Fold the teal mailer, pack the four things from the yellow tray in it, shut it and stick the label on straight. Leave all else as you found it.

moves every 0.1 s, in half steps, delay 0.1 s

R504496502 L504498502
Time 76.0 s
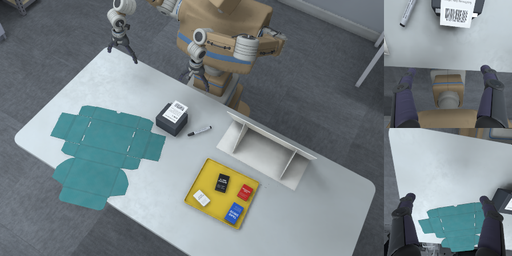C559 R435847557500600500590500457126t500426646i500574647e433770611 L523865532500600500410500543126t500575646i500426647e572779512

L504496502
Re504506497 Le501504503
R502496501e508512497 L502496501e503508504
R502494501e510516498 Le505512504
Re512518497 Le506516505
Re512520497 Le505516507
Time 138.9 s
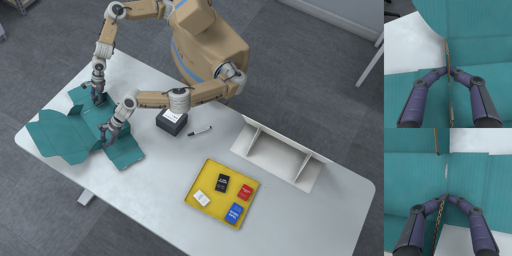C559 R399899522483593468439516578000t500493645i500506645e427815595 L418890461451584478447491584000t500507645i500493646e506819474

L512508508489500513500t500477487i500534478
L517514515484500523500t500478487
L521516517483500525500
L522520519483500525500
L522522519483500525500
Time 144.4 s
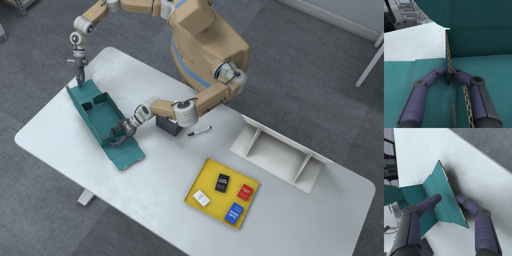C559 R378894546501574433500567574025t500479646i500521646e417828633 L425898466426554460449494586000t500506645i500493646e513827463

R511488490497490510500t500504499i500495499e501490498
R511498496493482519500t500508497i500488496
R511504501491476522500t500511495i500483493
R511506501493476523500i500484493
R510506498493476523500t500508498i500488496
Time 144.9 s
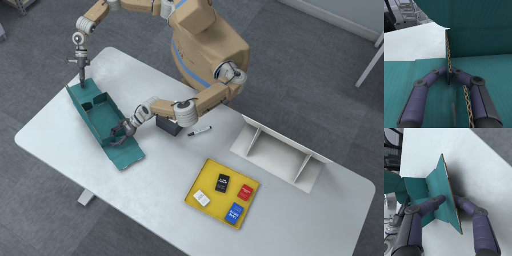C559 R381893545501571430480569570003t500489643i500509643e417828636 L425898466426554460449494586000t500506645i500493646e513827463

R511506496491478522500t500492504i500511505
R519508489490482517500t500489505i500513506
R522510482487486509500t500488505i500514506
R524512474487492500500t500496501i500509503
R523510471487498494500t500507499i500496500
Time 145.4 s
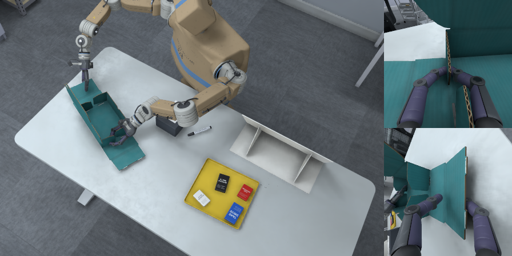C559 R384896542502565424459570558024t500480647i500521648e417831638 L425898466426554460449494586000t500506645i500493646e513827463

R518508482492500494500i500497499
R509510495i500497499
R502508501t500505500
R501508503t500505500
R501508503t500505500
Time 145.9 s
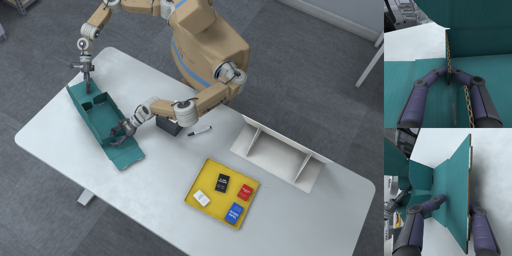C559 R386897539504561421461574555005t500490646i500512646e417835638 L425898466426554460449494586000t500506645i500493646e513827463

R501508503t500505500
R502508501t500501499i500499499
R503504499t500505497i500492497
R506492496507500503500t500510494i500486494
R511474490514500509500t500512494i500486494
R515458483520500514500t500510496i500487495
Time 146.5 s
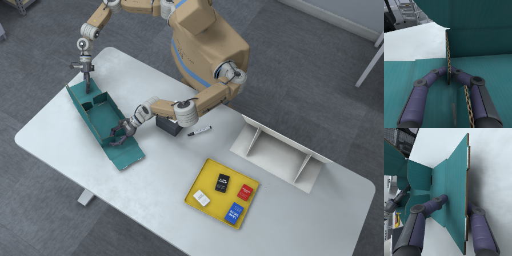C559 R386897539503564423459571557000t500494645i500509645e417832637 L425898466426555460449494586000t500506645i500493646e513827463

R519452478526500519500t500509496i500485493
R521456475530500521500i500483493
R519466478530500521500i500483492
R518470477530498521500
R521472475530500521500
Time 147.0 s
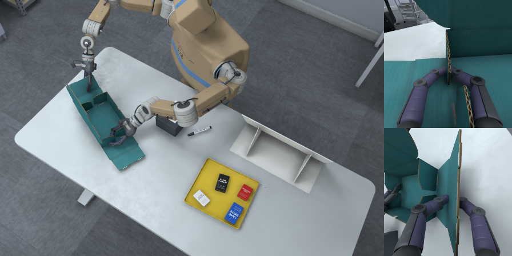C559 R389888535492578438450551570000t500495645i500510645e418820628 L425898466426555460449494586000t500506645i500493646e513827463

R523474471528500520500
R527474467529500518500
R531474459531500519500
R534478457530500521500
R533486458528502520500
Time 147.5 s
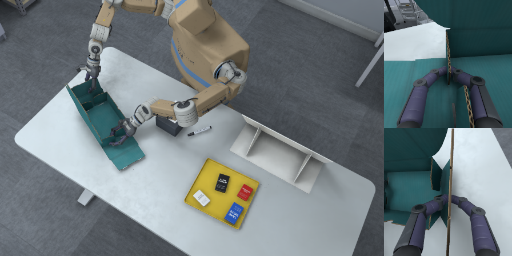C559 R395881527475589462442518580000t500495645i500509645e426806603 L425898466426555460449494586000t500506645i500493646e513827463

R530492461524502518500
R521496475516500512500
hold
hold
hold
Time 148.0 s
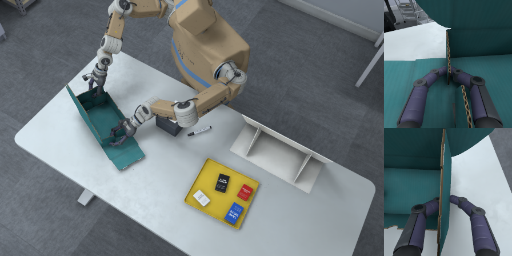C559 R399880521466591476441500581000t500494645i500509644e434804590 L425898466426555460449494586000t500506645i500493646e513827463

hold
Rt500507496i500489495
Rt500503499i500496499
Rt500499500i500501500
Rt500497500i500503500
Rt500495500i500505500
Rt500480500i500519501
Rt500481501i500523501
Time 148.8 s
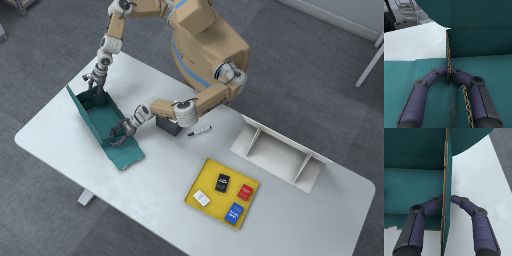C559 R399880521466591476441500581007t500490645i500514645e434804590 L425898466426555460449494586000t500506645i500493646e513827463

Ri500522500
Rt500494500i500515499
Ri500508500
Rt500499500
Ri500500501
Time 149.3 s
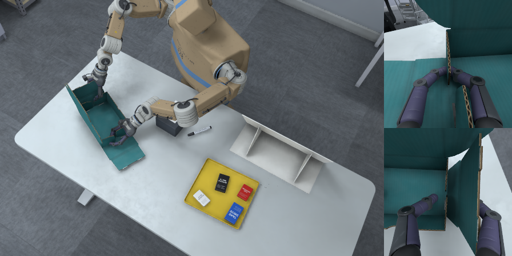C559 R399880521466591476442500581052t500472646i500540646e434804590 L425898466426555460449494586000t500506645i500493646e513827463

Ri500497500
Ri500495500
Ri500494500
Ri500493501
Ri500493501
Ri500493500
Ri500494500
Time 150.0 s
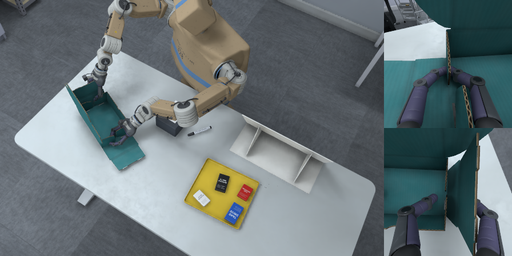C559 R399880521466591476442500581045t500471646i500533647e434804590 L425898466426555460449494586000t500506645i500493646e513827463

hold
R501496503498500499500i500496500
R495484511495500497500
R484472523488500492500i500497499
R470458539480500486500i500498499 L503514504
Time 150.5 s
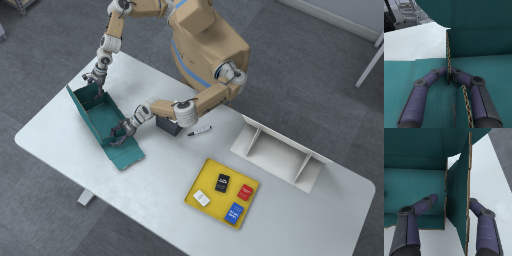C559 R398878522467590473442503581041t500471646i500529647e432803595 L425898466426555460449494586000t500506645i500493646e513827463

R460452550476500482500i500499499
R457460548472500480500i500501500
R459474538469500481500i500502500
R459484534468502480500i500502500
R457490535468502480500i500502500
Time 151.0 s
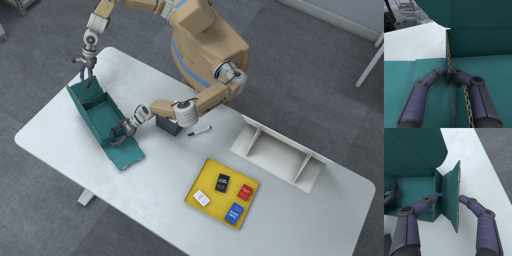C559 R388869533482585451445532577041t500471646i500529646e422806620 L425898466426555460449494586000t500506645i500493646e513827463

R456498532468502483500i500499500
R453506533468502483500
R452516530468502480500
R452526530468502480500
R450532529468504483500
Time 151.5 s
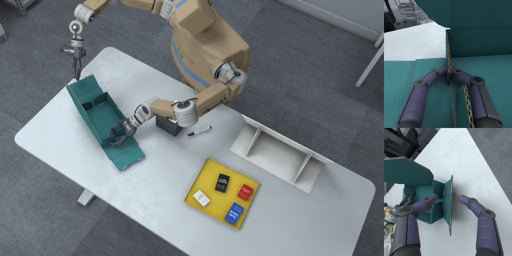C559 R375871541495569428455563564040t500471646i500529646e418819634 L425898466426555460449494586000t500506645i500493646e513827463

R454536527468504483500
R460548523468504483500
R470560517470502483500
R485570508474502485500
R497572501479502488500
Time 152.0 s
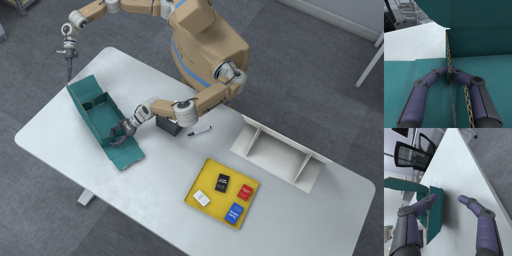C559 R365881547502549413467582546040t500471646i500528646e417834635 L425898466426555460449494586000t500506645i500493646e513827463

R505544498
R505514498496500498500
hold
hold
hold
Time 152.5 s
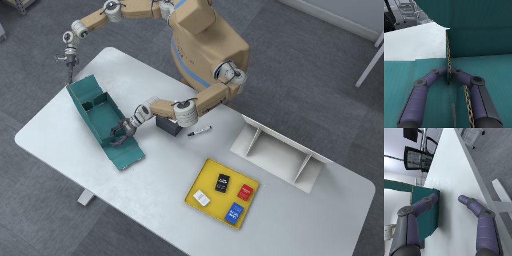C559 R364891547504541409472588538040t500471646i500528646e418844632 L425898466426555460449494586000t500506645i500493646e513827463

hold
hold
R505496498
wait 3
R520498481500502500500 L505516504497502501500
R537498460500504500500t500498500i500502500 L505518504498502499500
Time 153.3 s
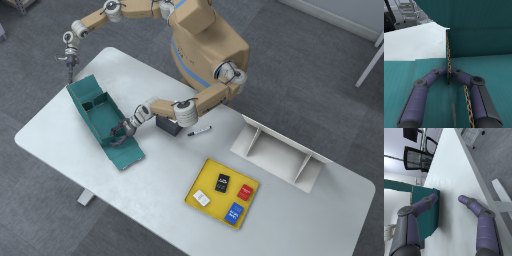C559 R366891545503541409473588538040t500471646i500528646e418844633 L425898466427555461449494586000t500506645i500493646e513827463

R544496450499504502500
R542496449499504502500t500498500 L505516503
R540494448499504502500
R540490448500504504500t500494500i500505500
R540484448500506504500
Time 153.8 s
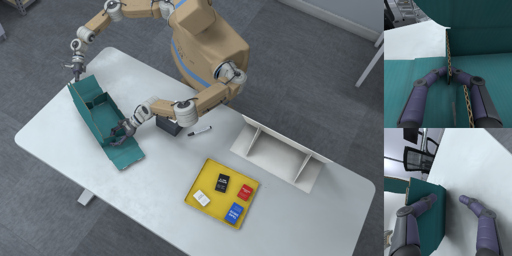C559 R375891533500540408473588539044t500469646i500530646e418845635 L426899466427557461449494586000t500506645i500493646e513827463

R541478447502506505500t500494500
R540474448505506509500
R538474454507508512500
R533472458514508518500t500498500
R532474462523508522500e494456462
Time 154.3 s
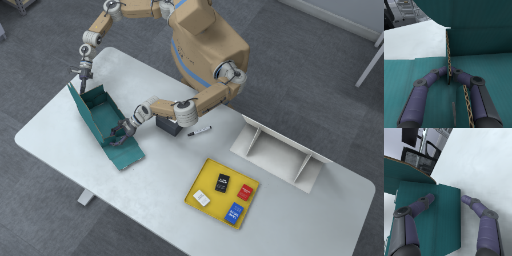C559 R385885519489545412467582546053t500465646i500535646e417842631 L426899466427557461449494586000t500506645i500493646e513827463

R532480462526506524500e496450449
R532488462528504525500t500497501
R527496467531502524500t500497501
R522500473531502524500
R516502481533500525500
